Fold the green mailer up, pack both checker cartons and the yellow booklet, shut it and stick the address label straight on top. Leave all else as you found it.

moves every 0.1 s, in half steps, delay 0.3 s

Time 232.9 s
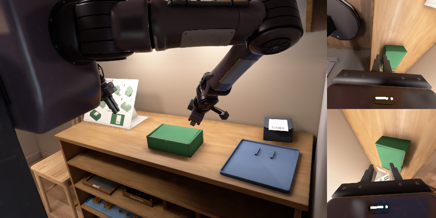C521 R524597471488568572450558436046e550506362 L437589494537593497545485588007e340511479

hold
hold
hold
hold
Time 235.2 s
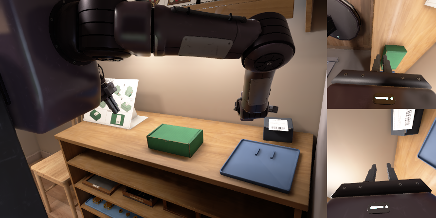C521 R582592480530532590489595470030e548515366 L438589494537593497545485588007e340511479

hold
B501500499
B505500489
B512500472
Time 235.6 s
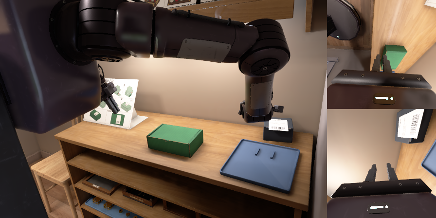C521 R587591481533528590493596473030e548517367 L438589494537593497545485588007e340511479

B518500457
B521500453
B518500459
B511500475
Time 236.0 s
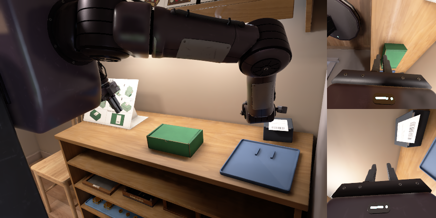C521 R591591476537528589492596473030e549517365 L443589495537593496548484586007e346511484

R493490495502500498500
R489488494
hold
hold
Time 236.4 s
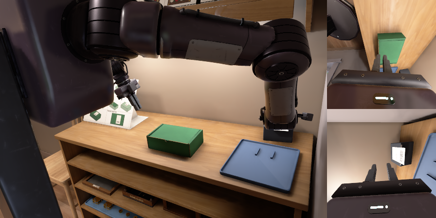C521 R608593462547528584488596474030e551517355 L463590498536593491558485580007e364511499

hold
hold
hold
hold
